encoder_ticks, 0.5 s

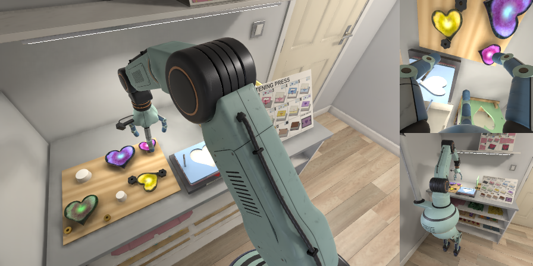R joints -12 35 79 -1 61 25, 564 121 1029, 0 1 -100, 97 -23 -1, 104, tips 0 -60 146, 52 30 147, -52 30 147. Torso joints 308. Base. Head -27 46. Camera 41 174 1561, 62 -31 -72, -45 -89 0
1913,2446,2949,2042,2738,2335,104,0,-60,146,52,30,147,-52,30,147,308,0,0,2048,1742,2573

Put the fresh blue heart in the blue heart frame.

1813,2649,2668,2026,2809,2887,104,0,-60,146,52,30,147,-52,30,147,308,0,0,2048,1742,2575
